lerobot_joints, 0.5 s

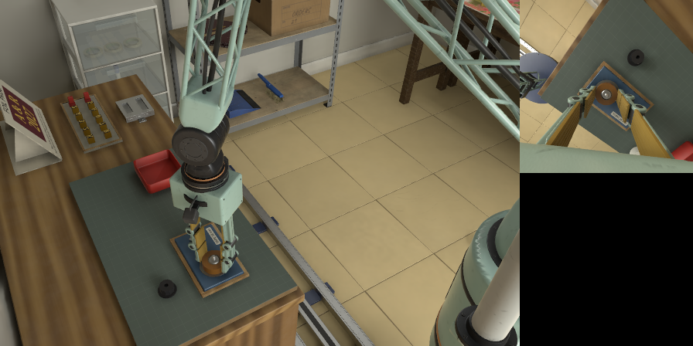R joints -47 44 124 0 12 -75, 457 458 65, 0 0 -100, 84 54 0, 54. Torso joints 214. Camera -187 709 921, 65 -37 -67, -50 -87 0
{"j1.pos": -47.1, "j2.pos": 44.5, "j3.pos": 123.8, "j4.pos": 0.0, "j5.pos": 11.8, "j6.pos": -75.3, "grip.pos": 31, "t1.pos": 214.4}

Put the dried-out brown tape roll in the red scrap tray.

{"j1.pos": -47.0, "j2.pos": 41.7, "j3.pos": 123.9, "j4.pos": -0.1, "j5.pos": 14.4, "j6.pos": -74.4, "grip.pos": 25, "t1.pos": 214.5}
